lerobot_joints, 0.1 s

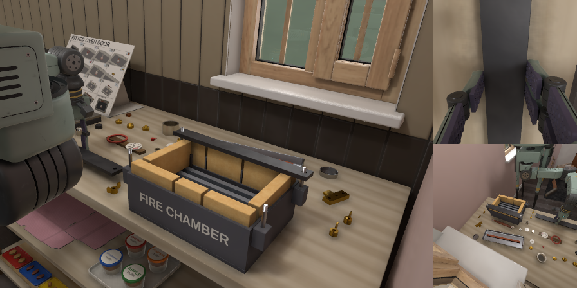R joints -101 92 86 100 87 93 91, 548 400 43, 0 0 -100, -100 0 0, 44. Torso joints 611. Base. Camera 57 -407 463, 76 51 -41, 57 -82 6
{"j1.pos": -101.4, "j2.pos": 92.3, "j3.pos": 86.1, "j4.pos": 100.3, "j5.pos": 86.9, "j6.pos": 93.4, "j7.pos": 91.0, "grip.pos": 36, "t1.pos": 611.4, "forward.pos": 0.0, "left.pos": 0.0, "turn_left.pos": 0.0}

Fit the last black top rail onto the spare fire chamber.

{"j1.pos": -101.1, "j2.pos": 96.9, "j3.pos": 81.1, "j4.pos": 99.8, "j5.pos": 81.7, "j6.pos": 97.5, "j7.pos": 90.3, "grip.pos": 28, "t1.pos": 612.1, "forward.pos": -0.1, "left.pos": 0.0, "turn_left.pos": 0.0}
